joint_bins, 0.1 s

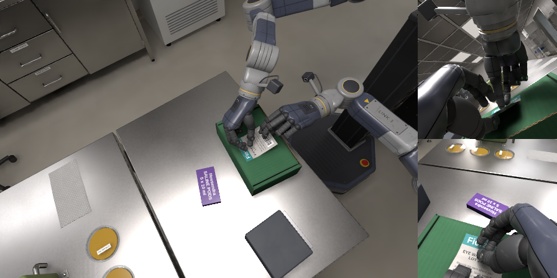R joints 25 77 -70 80 58 -64 71, 623 -10 990, 1 54 -84, 99 -12 -6, 1, tips 15 37 125, 24 56 125, 6 51 123, -10 41 66, -21 40 59. L joints 23 64 -95 109 -24 -81 85, 558 1 1004, 77 -6 -63, -63 7 -78, 19, tips 15 -29 125, 24 -63 125, 6 -63 125, -10 -40 66, -21 -39 60. Torso joints 529. Base. Camera 808 223 1617, -15 -43 -89, -85 51 -11

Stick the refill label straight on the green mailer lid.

128 129 129 128 128 128 128 17 128 128 128 128 128 128 128 128 128 128 128 128 128 128 128 128 128 128 127 128 129 128 51 128 128 128 128 128 128 128 128 128 128 128 128 128 128 128 128 128 128 128
